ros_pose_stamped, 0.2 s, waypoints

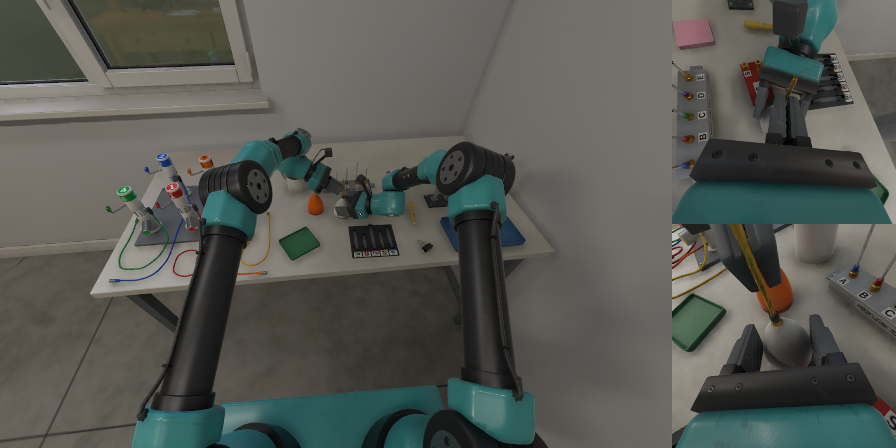R 746 -83 48, 40 85 -34, 91 -42 0, 58. L 752 -64 124, -25 -84 -48, -96 28 0, 3. Camera 48 -6 739, 66 -5 -75, -7 -100 0
right_pose: {position: {x: 0.7460, y: -0.0826, z: 0.0479}, orientation: {x: -0.691, y: -0.438, z: -0.484, w: 0.309}}
right_gripper: {position: 0.0584}
left_pose: {position: {x: 0.7518, y: -0.0642, z: 0.1237}, orientation: {x: 0.516, y: -0.688, z: 0.306, w: 0.408}}
left_gripper: {position: 0.0026}

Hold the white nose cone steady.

right_pose: {position: {x: 0.7458, y: -0.0828, z: 0.0480}, orientation: {x: -0.689, y: -0.441, z: -0.485, w: 0.308}}
right_gripper: {position: 0.0486}
left_pose: {position: {x: 0.7516, y: -0.0647, z: 0.1254}, orientation: {x: 0.514, y: -0.688, z: 0.308, w: 0.410}}
left_gripper: {position: 0.0002}
